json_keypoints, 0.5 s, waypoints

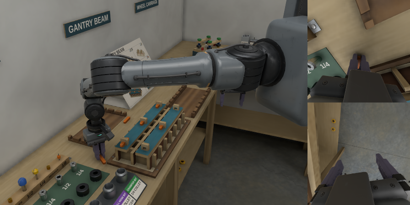R 533 -196 854, 0 0 -100, -43 -90 0, 94. L 407 564 865, -1 0 -100, 10 -99 0, 11. Base. Camera -483 755 1551, 80 -39 -46, -44 -90 -1
{"right": {"points": [533.4, -196.3, 974.5, 558.1, -145.0, 854.5, 508.6, -247.7, 854.5]}, "left": {"points": [407.3, 564.1, 984.5, 408.1, 549.1, 864.4, 405.0, 579.9, 864.6]}, "base": [0.0, 0.0, 0.000]}

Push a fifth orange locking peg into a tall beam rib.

{"left": {"points": [399.0, 547.1, 1067.8, 399.6, 537.5, 947.8, 397.7, 557.5, 947.8]}}
